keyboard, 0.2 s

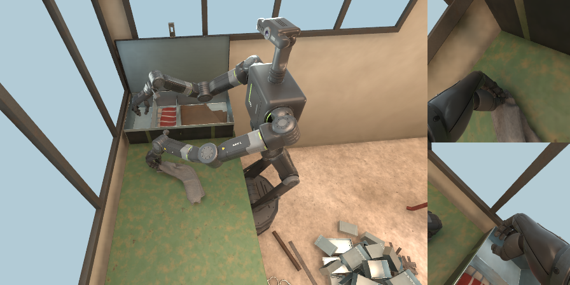R -396 869 936, -7 100 -2, -95 -7 -30, 17, tips 15 31 124, 21 63 125, 4 63 125, -13 63 122, -27 65 110. L -323 1101 761, 20 98 -4, 96 -21 -18, 0, tips 15 -41 125, 23 -52 126, 4 -49 125, -13 -47 122, -28 -49 109. Base. Camera 1933, 0 77 64, 100 0 0

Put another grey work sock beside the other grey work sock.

R> x1 L> a7 f1 w3 j1
